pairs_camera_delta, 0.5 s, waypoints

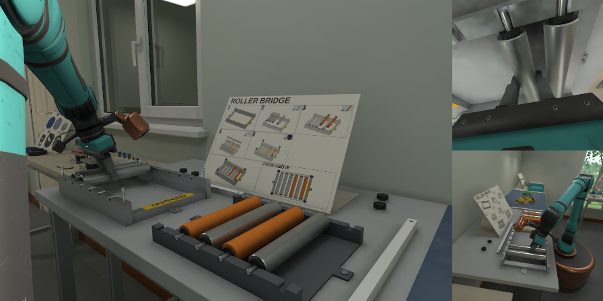R -327 72 832, 23 89 40, -74 -10 66, 31. Camera 248, -1 -99 -16

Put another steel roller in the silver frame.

position x=+0 y=+0 z=+0 rotation rx=+0.0 ry=+0.1 rz=-0.1 grip=+15
